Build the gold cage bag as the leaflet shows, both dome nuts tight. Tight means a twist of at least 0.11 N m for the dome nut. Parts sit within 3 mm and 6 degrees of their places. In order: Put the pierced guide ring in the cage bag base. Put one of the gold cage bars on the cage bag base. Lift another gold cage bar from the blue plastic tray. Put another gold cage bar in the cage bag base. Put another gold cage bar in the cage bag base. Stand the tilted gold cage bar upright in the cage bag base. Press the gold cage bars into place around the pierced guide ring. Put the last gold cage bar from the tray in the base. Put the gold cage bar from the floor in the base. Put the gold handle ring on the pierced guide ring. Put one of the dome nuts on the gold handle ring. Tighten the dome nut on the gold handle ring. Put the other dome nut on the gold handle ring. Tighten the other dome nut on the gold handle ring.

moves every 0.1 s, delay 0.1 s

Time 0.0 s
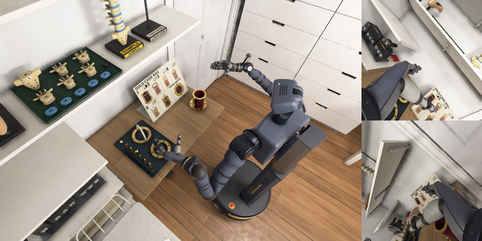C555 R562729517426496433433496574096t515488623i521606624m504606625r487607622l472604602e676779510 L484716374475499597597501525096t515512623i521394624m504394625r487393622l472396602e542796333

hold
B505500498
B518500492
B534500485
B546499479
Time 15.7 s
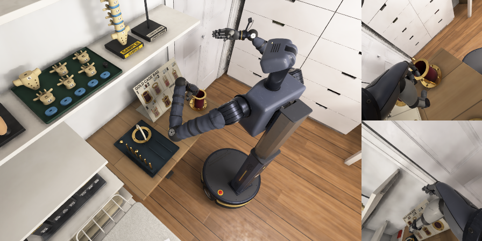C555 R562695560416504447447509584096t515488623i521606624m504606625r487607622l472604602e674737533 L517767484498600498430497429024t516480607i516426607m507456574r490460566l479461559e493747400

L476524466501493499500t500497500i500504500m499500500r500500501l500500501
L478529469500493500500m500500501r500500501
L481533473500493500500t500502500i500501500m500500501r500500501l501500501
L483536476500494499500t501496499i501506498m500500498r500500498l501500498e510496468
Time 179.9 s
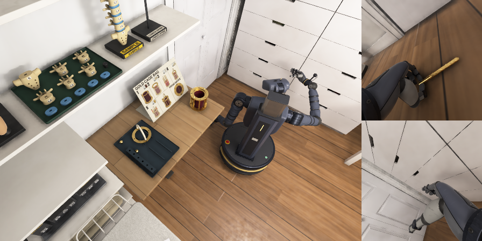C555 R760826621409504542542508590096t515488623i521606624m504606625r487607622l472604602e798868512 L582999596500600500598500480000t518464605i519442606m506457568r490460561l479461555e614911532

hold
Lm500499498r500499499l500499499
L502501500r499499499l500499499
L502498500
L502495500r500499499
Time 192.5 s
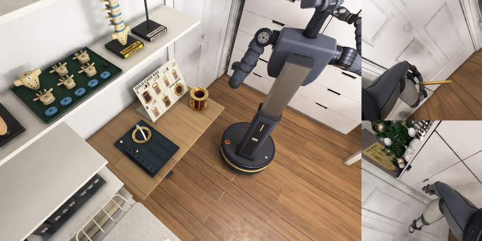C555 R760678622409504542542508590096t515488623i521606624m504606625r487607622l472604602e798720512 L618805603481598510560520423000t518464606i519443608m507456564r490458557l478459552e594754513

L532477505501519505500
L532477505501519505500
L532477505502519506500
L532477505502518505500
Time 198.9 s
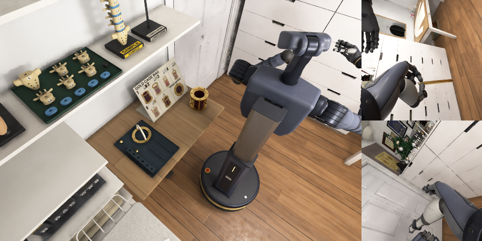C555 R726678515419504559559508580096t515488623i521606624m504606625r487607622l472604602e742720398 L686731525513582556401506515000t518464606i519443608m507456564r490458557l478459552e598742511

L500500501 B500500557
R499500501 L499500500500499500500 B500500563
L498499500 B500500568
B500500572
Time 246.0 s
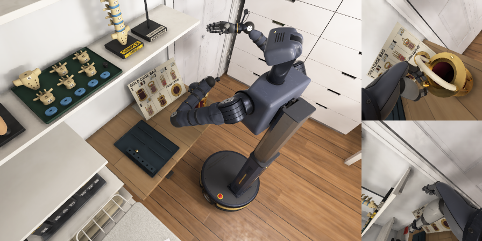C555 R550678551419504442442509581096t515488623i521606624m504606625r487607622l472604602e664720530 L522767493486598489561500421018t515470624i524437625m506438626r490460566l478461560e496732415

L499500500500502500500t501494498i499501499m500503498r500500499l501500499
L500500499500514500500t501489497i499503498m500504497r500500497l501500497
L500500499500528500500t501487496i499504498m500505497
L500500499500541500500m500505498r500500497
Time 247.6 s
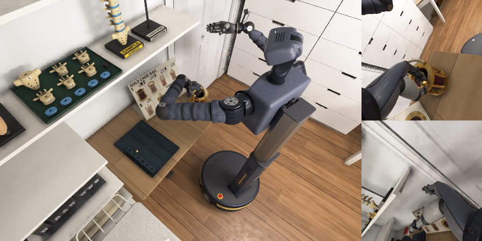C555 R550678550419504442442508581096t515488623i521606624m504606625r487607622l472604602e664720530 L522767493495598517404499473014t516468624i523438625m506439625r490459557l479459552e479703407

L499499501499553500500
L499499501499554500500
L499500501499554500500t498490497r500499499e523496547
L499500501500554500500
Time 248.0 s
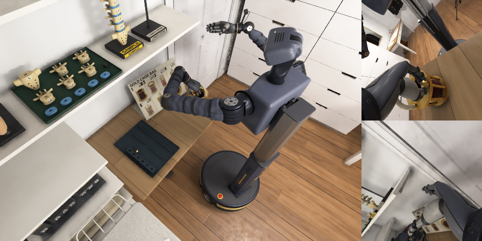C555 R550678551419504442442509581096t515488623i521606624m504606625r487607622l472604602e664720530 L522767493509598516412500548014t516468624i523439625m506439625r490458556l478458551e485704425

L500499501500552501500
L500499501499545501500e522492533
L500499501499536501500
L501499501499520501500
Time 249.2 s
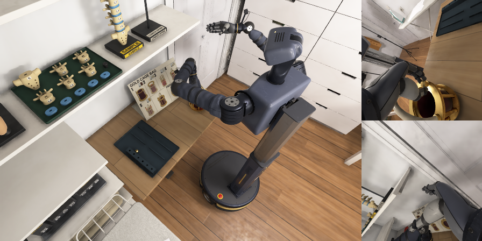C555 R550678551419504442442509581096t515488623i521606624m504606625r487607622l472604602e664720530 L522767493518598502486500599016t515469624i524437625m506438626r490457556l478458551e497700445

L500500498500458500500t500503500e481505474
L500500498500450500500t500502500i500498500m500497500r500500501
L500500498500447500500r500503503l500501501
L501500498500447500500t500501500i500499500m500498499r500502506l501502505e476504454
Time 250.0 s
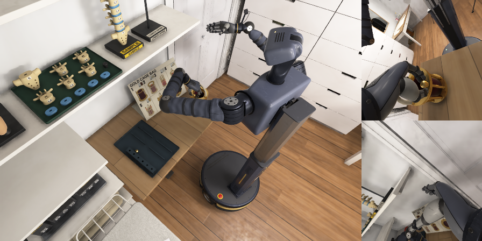C555 R550678551419504442442509581096t515488623i521606624m504606625r487607622l472604602e664720530 L522767493501599517401499510024t515472624i523434625m506433625r490460561l478460556e482704416

L501499500501454500500r500500502
L502499500501460500500r500500502
L503500500501463500500r500500502e498502484
L503500500500463500500r500500502e503519485
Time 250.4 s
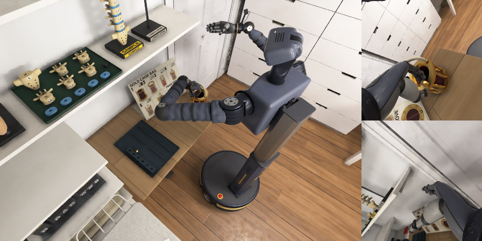C555 R550678550419504442442508581096t515488623i521606624m504606625r487607622l472604602e664720530 L522767493489598514417499445025t515473624i524434625m506433625r490460564l479461559e478701403

L502500500500463499500e509534486
L501500501500460500500e515543491
L500500502500454501500
L500500502500450501500
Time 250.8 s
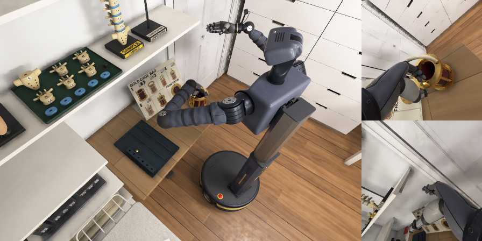C555 R550678551419504442442509581096t515488623i521606624m504606625r487607622l472604602e664720530 L522767493484599507458499409025t515473624i524434625m506433625r490460566l479460560e481713398

L501500503501448501500
L501500502500449501500
L500500501499456501500e523522533
L500500501499467501500
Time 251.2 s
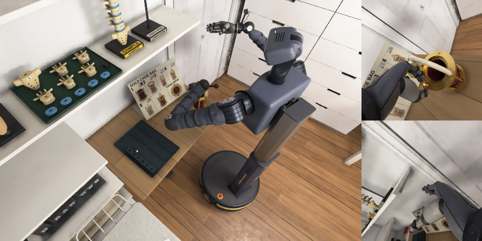C555 R550678551419504442442509581096t515488623i521606624m504606625r487607622l472604602e664720530 L522767493484599495530500405025t515473624i524434625m506433625r490460566l479460560e490727406

L500500500499483501500e509505517
hold
hold
hold
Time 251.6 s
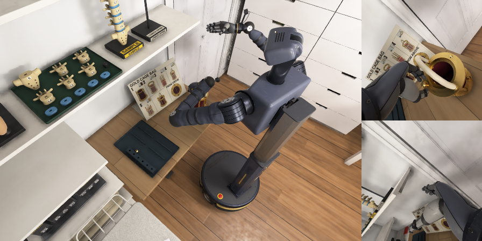C555 R550678551419504442442509581096t515488623i521606624m504606625r487607622l472604602e664720530 L522767493486598490557500418025t515473624i524434625m506433625r490460566l479460560e494730414

L500501500500497500500t500496501i500505500m500505500
L500501501500495500500
L501500501500496500500t500496500i500505500m500505500
Lt500494500i500505500m500505500
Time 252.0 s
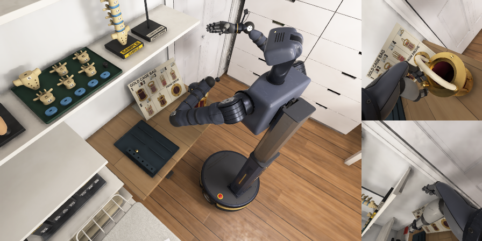C555 R550678551419504442442509581096t515488623i521606624m504606625r487607622l472604602e664720530 L522767493486598489560500420019t515471625i524437626m506436626r490460566l479460560e495731415

Lt501495498i500502499m500502499
L499500499500502500500t501491498i499503499m500504498r500500498l500500498
L500500499500514500500t502486496i499504498m500505497r500500497
L500500499500528500500t501487496i499505498l500500497
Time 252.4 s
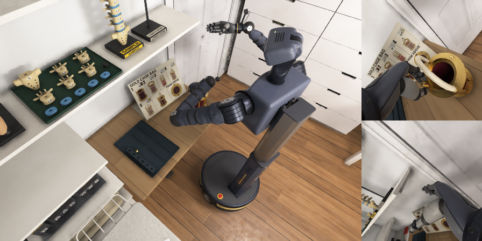C555 R550678551419504442442509581096t515488623i521606624m504606625r487607622l472604602e664720530 L522767493486598489560500420015t515469624i524440625m506438625r490460565l479460559e495731415

L500500498500541500500t501487496i499506498m500506498r500500497e476477470
L499500498500549500500t500487496r500500497l501500498
L499500498500553499500l501499498
L499500498500553499500r500500497l501499498e478462480
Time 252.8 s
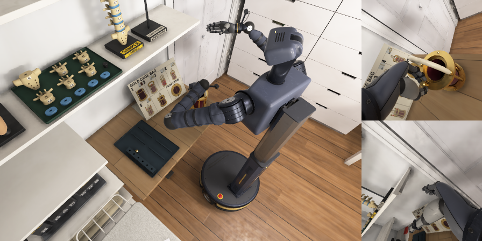C555 R550678550419504442442508581096t515488623i521606624m504606625r487607622l472604602e664720530 L522767493482598497510499401014t516468624i523440625m506439625r491460561l479460556e487723404

L499500499501547499500e479454494
L499500499501540499500m500507497r500499497l500500498e483452504
L498500499500537499500e489458511
L498500500500535499500r499499498l500500498
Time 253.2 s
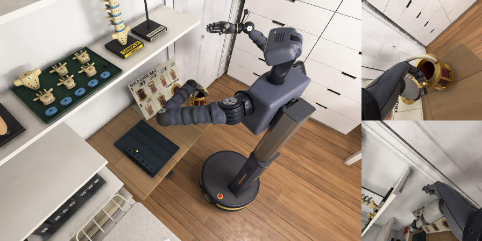C555 R550678550419504442442509581096t515488623i521606624m504606625r487607622l472604602e664720530 L522767493484598510444499417014t515468624i523440625m506439625r491460559l479459554e479705400

L498500500500534499500
L498500500500535499500e503498517
L498500501500541499500t499487496r500498499l500499499
L498500501500546500500
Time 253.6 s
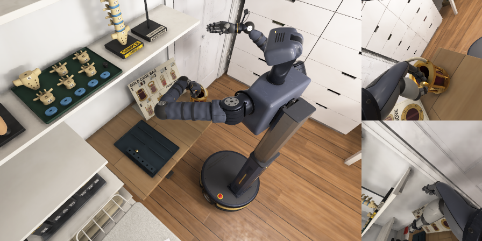C555 R550678550419504442442508581096t515488623i521606624m504606625r487607622l472604602e664720530 L522767493491598516411499455014t516468624i523440625m507439625r490459557l479459552e478699405

L499500501500550499500e512506536
L499500501500552500500
L500500502500554500500
L500500502499554500500e523497547
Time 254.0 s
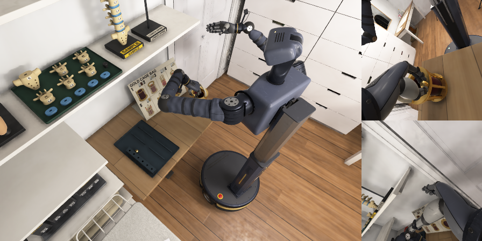C555 R550678551419504442442509581096t515488623i521606624m504606625r487607622l472604602e664720530 L521767493504598518403499524014t515468624i523440625m507439625r490457556l478458551e482701419

L500500502499554500500
L501499502499553501500
L501499502499548501500e524494534
L502499502500540500500
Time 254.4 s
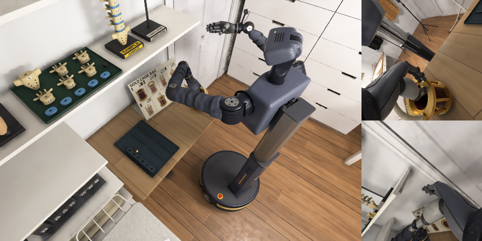C555 R550678551419504442442509581096t515488623i521606624m504606625r487607622l472604602e664720530 L521767493515598510448500585014t515468624i523440625m507439625r490457556l478458551e491700438

L501499501500525500500
hold
Lt498488496
hold
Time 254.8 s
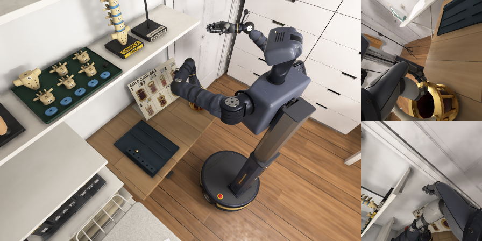C555 R550678551419504442442509581096t515488623i521606624m504606625r487607622l472604602e664720530 L521767493518598503484500599014t515468624i523440625m507439625r490457556l478458551e496699445

hold
hold
hold
L502499500
hold
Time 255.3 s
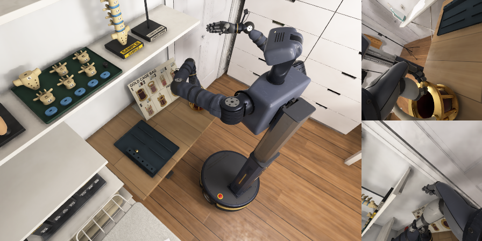C555 R550678551419504442442509581096t515488623i521606624m504606625r487607622l472604602e664720530 L521767493518598503484500599014t515468624i523440625m507439625r490457556l478458551e496699445

hold
hold
L501499501500503500500t499493498i500503499m499504498
Lt500499500i500501500m500501500
L501499500500491500500t500501500i500499500m500499500
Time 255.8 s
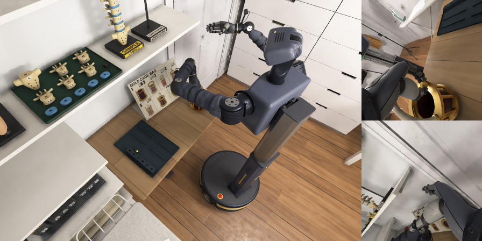C555 R550678551419504442442509581096t515488623i521606624m504606625r487607622l472604602e664720530 L522767493518598503485500599014t515468624i524440625m506438625r490457556l478458551e496699445

L500499499500474500500t500503500i499498500m501498500e489501488
L500500498500459500500t500504500i499497500m500497500
L500500498500451500500t500504500i500497500m500496500
L500500498500448500500e475505460
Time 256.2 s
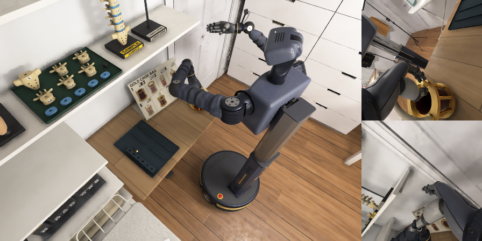C555 R550678551419504442442509581096t515488623i521606624m504606625r487607622l472604602e664720530 L522767493516598508454500589020t515471624i523436626m507436626r490457556l478458551e493699440

L500500498500447500500r500501501l500501501
L501500498500447500500i500499500r500503503l500502504
L502500498501447500500r500502506l500501503e480499453
L501500499501446500500i500499500r500501504l501501506
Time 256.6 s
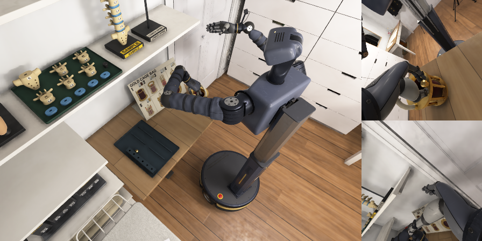C555 R550678551419504442442509581096t515488623i521606624m504606625r487607622l472604602e664720530 L522767493505599516405499531025t515473624i524434626m507433626r490459557l478460553e483702422

L501499499501448499500r500500503e486488462
L501500499501455499500r500500502l501501504
L501500500501462500500r500500502l500500502e493482484
L502500500500466500500r500500502l500500501e496490489
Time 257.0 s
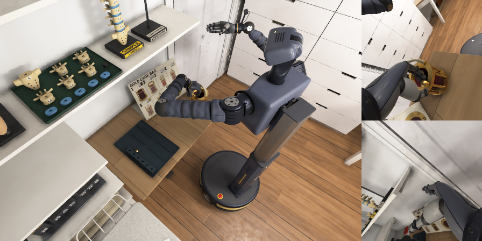C555 R550678550419504442442508581096t515488623i521606624m504606625r487607622l472604602e664720530 L522767493492598516409499459025t515473624i524433626m507433626r490460562l479461558e478697407

L503499500500468500500r500500502e499507488
L502500500500468500500r500500502e503525487
L501500501500467500500e506535487
L500500501500461500500r500500501e512545491
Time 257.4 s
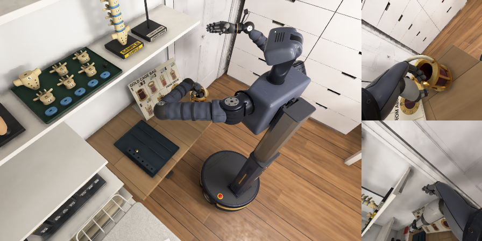C555 R550678551419504442442509581096t515488623i521606624m504606625r487607622l472604602e664720530 L523767493486598510438499421026t515473624i524433626m507433626r490460565l479461559e477700402

L500500502500453501500
L500500502500448501500
L500499503501446501500
L501500503500451501500
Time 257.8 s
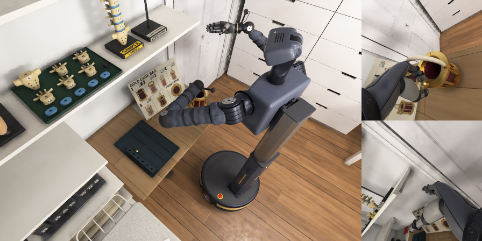C555 R550678550419504442442508581096t515488623i521606624m504606625r487607622l472604602e664720530 L522767493483599499498499400026t515473624i524433626m507433626r490460566l479461559e483716403

L500500502500459501500e521519533
L500501500499472501500
L500500499499487501500
hold
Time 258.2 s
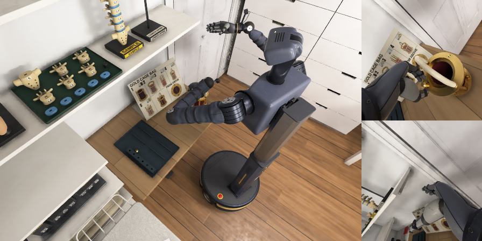C555 R550678551419504442442509581096t515488623i521606624m504606625r487607622l472604602e664720530 L522767493486599491555500416026t515473624i524433626m507433626r490460566l479461559e491725415

L500500500
Lt500499500i500502500m500502500
L500500500500499500500t500495500i500506500m500506500
L501500500500496500500
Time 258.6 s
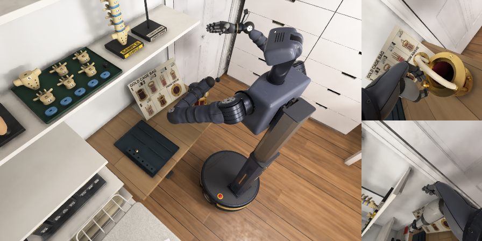C555 R550678551419504442442508581096t515488623i521606624m504606625r487607622l472604602e664720530 L522767493486598490557500418025t515473624i524433626m507433626r490460566l479461559e492725416

L501500500500495500500t500495500i500506500m500506500
Lt500498499i500501499m500501499
Lt501494498i499502499m499503498r500500498l500500499
Lt501489496i499504498m499504497r500500497l501500497
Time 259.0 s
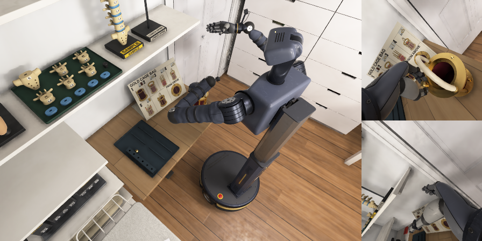C555 R550678551419504442442509581096t515488623i521606624m504606625r487607622l472604602e664720530 L523767493486598489561500421016t515470625i524439626m507438626r490460566l479461559e492726417

L500500500500509500500
L500500499500523500500t501489497i499505498m500505498r500500497e486487484
L500499499500536500500i499504499r500500497l500500498
L500500498500546500500i499505499l500500498
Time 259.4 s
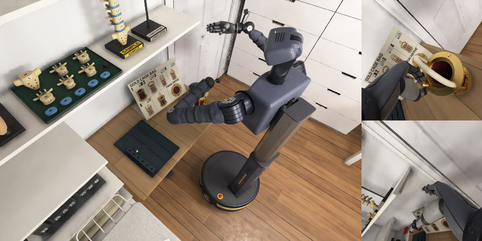C555 R550678551419504442442509581096t515488623i521606624m504606625r487607622l472604602e664720530 L523767493485598491549500413014t515468624i523440625m506439625r491460562l479461557e490724413

L500500498500552500500t501489497r500500497l500500498e478471467
L500500498500554499500t500489497l500499498e480465475
L500500498500549499500r500499497l500499498e482457489
L499500499501541498500e485452501
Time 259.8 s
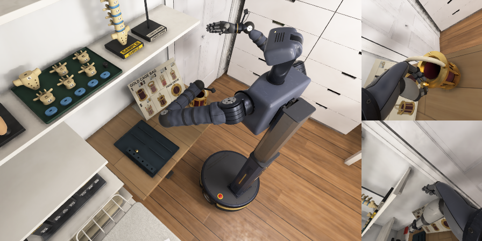C555 R550678550419504442442508581096t515488623i521606624m504606625r487607622l472604602e664720530 L523767493482598503478499402014t515468624i523440625m506439625r491460559l479460554e481712402

L499500499500536498500l500499498e490453511
L499500499500533499500r499499499e495461515
L498500500500531500500
L498500500500530500500
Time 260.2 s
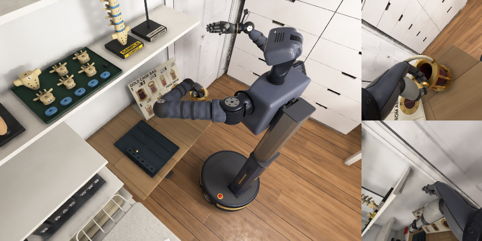C555 R550678551419504442442509581096t515488623i521606624m504606625r487607622l472604602e664720530 L523767493487598512430499429014t515468624i523440625m506439625r490459557l478459552e477693405

L498500500500531500500r500499499l500499499
L498500500500538499500
L499500501500545499500e509512526
L499500501500550500500
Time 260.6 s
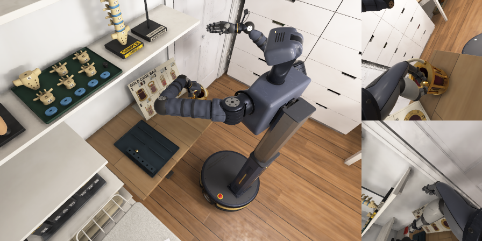C555 R550678550419504442442508581096t515488623i521606624m504606625r487607622l472604602e664720530 L522767493494598517405499469014t516468624i523439625m506439625r490458556l478458551e478696409

L499500501500553500500
L499500501499554500500e520501545
L500500502499554500500t498490497i499506498r500499500
L500499502500554501500
